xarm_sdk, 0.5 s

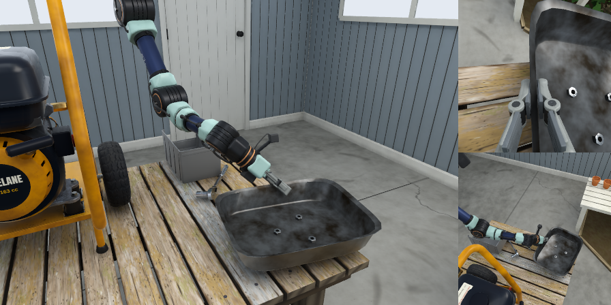R 594 248 80, 35 65 -67, 93 -17 32, 6. Base. Camera 1264 -236 563, -83 39 -41, 43 90 -1
arm.set_servo_cartesian([594.2, 248.1, 79.8, 154.6, -42.0, 97.4])
arm.set_gripper_position(55)
base.move(0.0, 0.0, 0.0)

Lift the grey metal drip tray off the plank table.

arm.set_servo_cartesian([594.8, 248.9, 166.5, 152.8, -41.8, 98.9])
arm.set_gripper_position(0)
